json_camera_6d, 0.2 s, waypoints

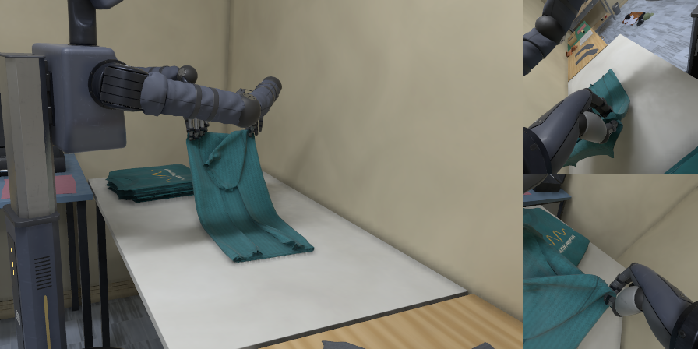R -43 -150 1783, -10 93 36, -40 -37 84, 1, tips 16 43 122, 16 60 126, 4 58 125, -13 51 122, -27 53 109. L -248 -134 1693, -6 95 30, -41 -30 86, 3, tips 16 -42 121, 19 -61 125, 5 -59 124, -13 -57 122, -28 -56 109. Base. Camera 603, 5 -96 -27
{"right": {"position": [-0.043, -0.150, 1.783], "rotation": [-0.912, 0.065, -0.406, -0.400, -0.371, 0.838], "gripper": 0.001, "thumb": [0.016, 0.043, 0.122], "index": [0.016, 0.060, 0.126], "middle": [0.004, 0.058, 0.125], "ring": [-0.013, 0.051, 0.122], "little": [-0.027, 0.053, 0.109]}, "left": {"position": [-0.248, -0.134, 1.693], "rotation": [-0.910, 0.068, -0.409, -0.410, -0.299, 0.862], "gripper": 0.003, "thumb": [0.016, -0.042, 0.121], "index": [0.019, -0.061, 0.125], "middle": [0.005, -0.059, 0.124], "ring": [-0.013, -0.057, 0.122], "little": [-0.028, -0.056, 0.109]}, "base": [0.000, 0.000, 0.000]}

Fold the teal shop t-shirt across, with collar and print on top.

{"right": {"position": [-0.045, -0.171, 1.785], "rotation": [-0.912, 0.064, -0.406, -0.398, -0.385, 0.833], "gripper": 0.000, "thumb": [0.020, 0.070, 0.108], "index": [0.019, 0.038, 0.117], "middle": [0.004, 0.048, 0.120], "ring": [-0.013, 0.052, 0.122], "little": [-0.027, 0.053, 0.109]}, "left": {"position": [-0.251, -0.157, 1.695], "rotation": [-0.910, 0.066, -0.410, -0.409, -0.309, 0.858], "gripper": 0.000, "thumb": [0.019, -0.066, 0.109], "index": [0.020, -0.041, 0.117], "middle": [0.005, -0.052, 0.121], "ring": [-0.012, -0.054, 0.121], "little": [-0.028, -0.056, 0.109]}, "base": [0.000, 0.000, 0.000]}
